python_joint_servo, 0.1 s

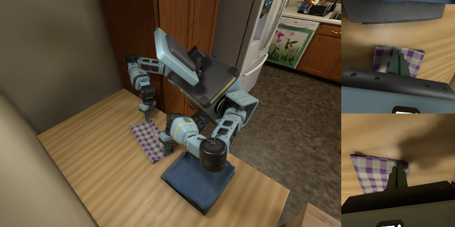R joints 133 49 -103 139 79 -78 162, 389 -169 833, 18 6 -98, -93 -31 -19, 2. L joints 135 30 -108 133 -111 87 15, 425 126 831, 38 13 -92, 92 -2 38, 3. Torso joints 317. Base. Camera 685 605 1644, -38 -61 -69, -84 54 -2
right.servo_j([2.320, 0.860, -1.806, 2.424, 1.383, -1.353, 2.832])
right.gripper.move(0.002)
left.servo_j([2.360, 0.529, -1.883, 2.330, -1.929, 1.516, 0.261])
left.gripper.move(0.003)
torso.move(0.317)
base.move(0.000, 0.000, 0.000)

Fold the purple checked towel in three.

right.servo_j([2.326, 0.859, -1.802, 2.426, 1.390, -1.357, 2.833])
right.gripper.move(0.004)
left.servo_j([2.373, 0.527, -1.885, 2.331, -1.920, 1.513, 0.262])
left.gripper.move(0.004)
torso.move(0.315)
